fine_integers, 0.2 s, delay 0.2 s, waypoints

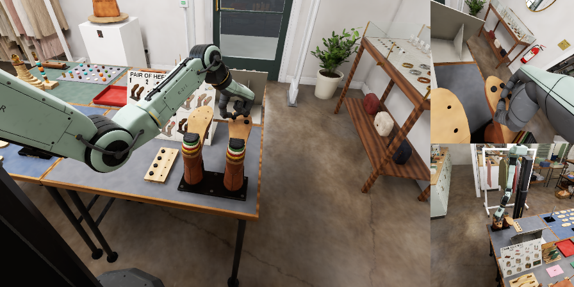R 316 630 245, -2 -3 -100, 70 71 -4, 5, tips 22 37 129, 24 68 132, 8 54 75, -13 52 67. Base. Camera 500 -42 714, -27 71 -65, 93 36 1
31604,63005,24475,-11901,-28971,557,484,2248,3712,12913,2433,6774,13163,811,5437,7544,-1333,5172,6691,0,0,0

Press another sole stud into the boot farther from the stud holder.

31698,63030,24154,-11903,-28967,549,0,2303,4409,12607,2603,6025,12714,811,5342,7626,-1329,5127,6728,21,-1,6
